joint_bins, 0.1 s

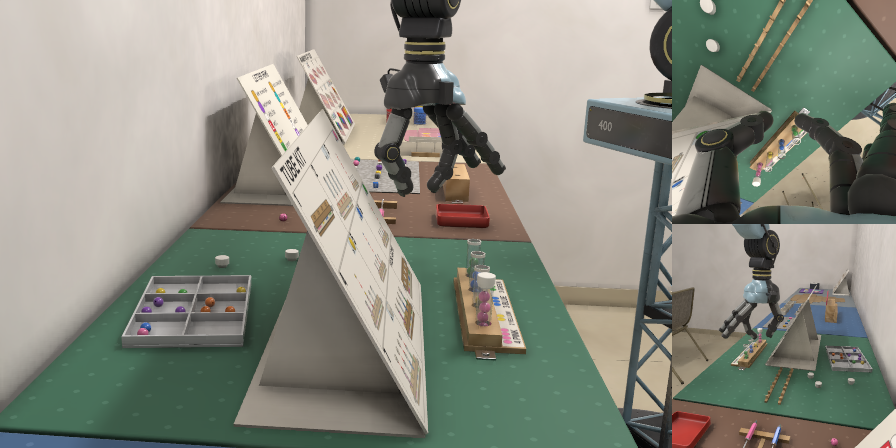R joints 43 34 54 127 -43 41 -148, 560 15 155, -1 0 -100, -99 -17 1, 29, tips 0 -27 176, 30 124 157, 0 25 178, -30 125 157. Torso joints 498. Base. Camera 1054 1055 402, -31 -91 -27, -95 32 1

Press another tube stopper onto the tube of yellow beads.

131 134 123 121 126 129 124 49 128 128 128 128 128 128 128 128 128 128 128 128 128 128 128 128
